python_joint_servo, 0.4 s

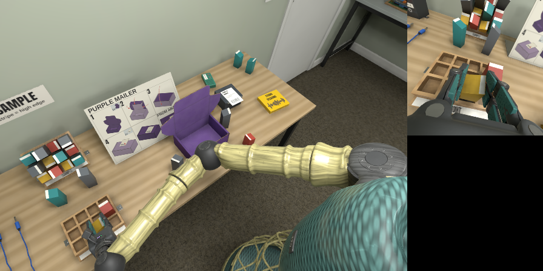R joints 61 4 96 84 7 105 100, 816 157 97, 72 -39 -57, -48 -88 0, 39. Torso joints 742. Base. Camera 391 220 1053, 20 -52 -83, -91 -41 4
arm.servo_j([1.068, 0.064, 1.673, 1.475, 0.125, 1.830, 1.743])
arm.gripper.move(0.039)
torso.move(0.742)
base.move(0.000, 0.000, 0.000)

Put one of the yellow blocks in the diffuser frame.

arm.servo_j([1.062, 0.063, 1.668, 1.468, 0.122, 1.822, 1.748])
arm.gripper.move(0.030)
